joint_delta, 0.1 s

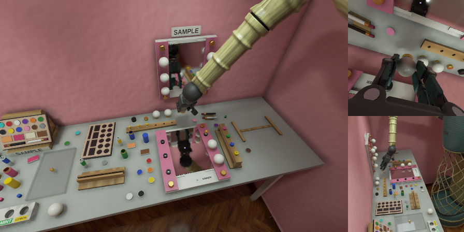R joints 109 24 27 101 49 38 -60, 828 -226 929, 51 -13 -85, 25 97 0, 44. Torso joints 845. Camera 255 126 1541, 62 -32 -72, -46 -89 0

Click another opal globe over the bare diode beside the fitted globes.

R505494522528578603587490
